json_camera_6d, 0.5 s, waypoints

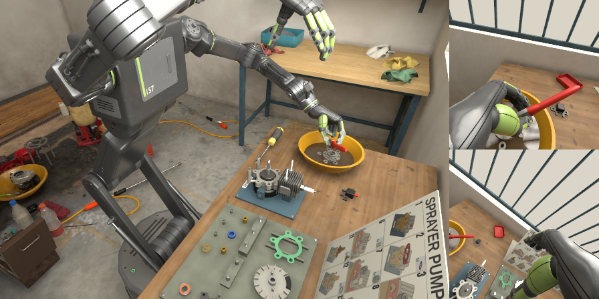R 154 -214 600, 2 80 60, 87 28 -40, 96, tips 15 -12 123, 21 106 124, 4 106 125, -13 107 122, -28 104 102. L 357 -21 957, -1 99 -14, -100 1 8, 7, tips 15 -39 124, 24 -61 125, 6 -61 125, -11 -43 56, -22 -42 51. Base. Camera 1476, -2 -80 -60
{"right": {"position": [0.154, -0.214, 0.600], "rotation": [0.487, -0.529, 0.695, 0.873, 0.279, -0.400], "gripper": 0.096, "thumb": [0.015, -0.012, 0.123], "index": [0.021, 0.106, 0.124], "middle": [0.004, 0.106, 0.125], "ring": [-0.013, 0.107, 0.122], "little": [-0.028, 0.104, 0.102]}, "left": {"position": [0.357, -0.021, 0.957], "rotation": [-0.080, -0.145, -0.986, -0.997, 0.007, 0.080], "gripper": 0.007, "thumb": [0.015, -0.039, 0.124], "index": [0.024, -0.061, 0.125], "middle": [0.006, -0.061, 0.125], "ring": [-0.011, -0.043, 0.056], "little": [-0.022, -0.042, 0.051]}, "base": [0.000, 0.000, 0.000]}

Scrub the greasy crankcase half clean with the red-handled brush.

{"right": {"position": [0.154, -0.213, 0.600], "rotation": [0.487, -0.529, 0.695, 0.873, 0.281, -0.399], "gripper": 0.096, "thumb": [0.015, -0.012, 0.123], "index": [0.021, 0.106, 0.124], "middle": [0.004, 0.106, 0.125], "ring": [-0.013, 0.107, 0.122], "little": [-0.028, 0.104, 0.102]}, "left": {"position": [0.378, 0.004, 0.984], "rotation": [-0.001, 0.106, -0.994, -0.997, 0.074, 0.009], "gripper": 0.000, "thumb": [0.020, -0.063, 0.113], "index": [0.021, -0.047, 0.119], "middle": [0.006, -0.051, 0.120], "ring": [-0.011, -0.043, 0.056], "little": [-0.021, -0.042, 0.051]}, "base": [0.000, 0.000, 0.000]}
